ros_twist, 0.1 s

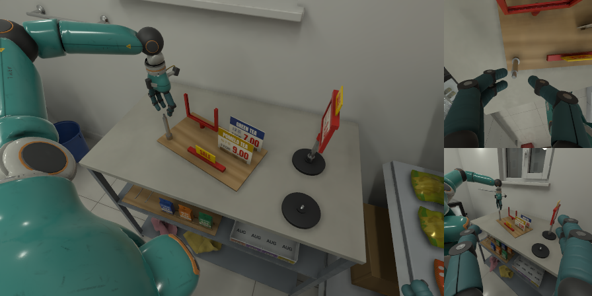R 321 -196 1171, 33 94 -7, 94 -33 8, 126, tips 0 -75 146, 12 74 147, -12 74 147. L 366 503 981, -2 0 -100, 19 -98 -1, 34, tips 0 26 146, 12 -25 147, -12 -25 147. Base. Camera 176 -114 1487, 38 53 -76, 82 -57 1

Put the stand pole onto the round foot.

right_twist: {linear: {x: 0.000, y: 0.000, z: 0.000}, angular: {x: 0.00, y: 0.00, z: 0.00}}
right_gripper: {position: 0.126}
right_thumb: {thumb_x: 0.000, thumb_y: 0.000, thumb_z: 0.000}
right_index: {index_x: 0.000, index_y: 0.000, index_z: 0.000}
right_middle: {middle_x: 0.000, middle_y: 0.000, middle_z: 0.000}
left_twist: {linear: {x: -0.013, y: 0.007, z: -0.136}, angular: {x: 0.00, y: 0.00, z: 0.00}}
left_gripper: {position: 0.023}
left_thumb: {thumb_x: 0.000, thumb_y: 0.000, thumb_z: 0.000}
left_index: {index_x: 0.000, index_y: 0.015, index_z: 0.000}
left_middle: {middle_x: 0.000, middle_y: 0.015, middle_z: 0.000}
cmd_vel: {linear: {x: 0.000, y: 0.000}, angular: {z: 0.00}}
